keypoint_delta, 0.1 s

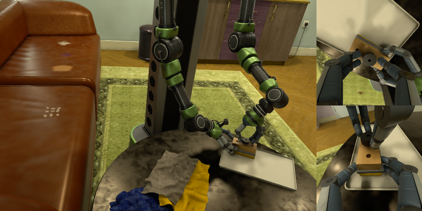R 427 772 936, 83 50 -26, -30 0 -95, 49, tips 0 -33 145, 12 31 146, -12 35 146. L 469 721 918, 1 100 0, -100 1 -8, 38, tips 0 28 145, 12 -27 147, -12 -27 147. Base. Camera 1284, 5 53 85, 100 -9 0

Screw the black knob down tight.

R500500500496500485505501514t500512498i500492499m500486497 L499500501515501473485501528t500498500i500502500m500502500 B500500500
